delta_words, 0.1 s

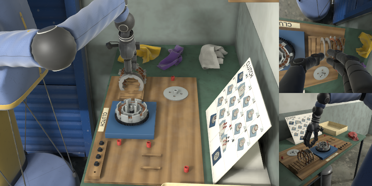R -65 847 1458, 3 95 31, 7 -31 95, 7, tips 0 -15 176, 15 14 178, -15 14 178. Base. Camera 1805, -2 56 83, 100 3 0

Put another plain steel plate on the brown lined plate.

R down 2 tipaway 0 close 1t500500500i500500500m500500500 B500500500
